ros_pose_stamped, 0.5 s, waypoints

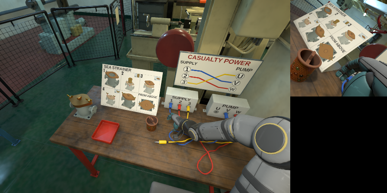R 474 142 117, 18 24 -95, 84 46 27, 56, tips 12 5 104, 18 73 105, 4 74 105. Base. Camera 19 179 754, 70 17 -70, 24 -97 0
pose: {position: {x: 0.4742, y: 0.1423, z: 0.1171}, orientation: {x: 0.496, y: 0.855, z: 0.150, w: 0.018}}
gripper: {position: 0.0564}
thumb: {thumb_x: 0.0124, thumb_y: 0.0046, thumb_z: 0.1045}
index: {index_x: 0.0179, index_y: 0.0733, index_z: 0.1053}
middle: {middle_x: 0.0039, middle_y: 0.0739, middle_z: 0.1049}
base: {forward: 0.0000, left: 0.0000, turn_left: 0.000}

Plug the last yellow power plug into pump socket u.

pose: {position: {x: 0.4154, y: 0.1468, z: 0.0612}, orientation: {x: 0.593, y: 0.782, z: 0.158, w: -0.112}}
gripper: {position: 0.0563}
thumb: {thumb_x: 0.0125, thumb_y: 0.0047, thumb_z: 0.1045}
middle: {middle_x: 0.0039, middle_y: 0.0740, middle_z: 0.1048}
base: {forward: -0.0001, left: 0.0000, turn_left: 0.000}
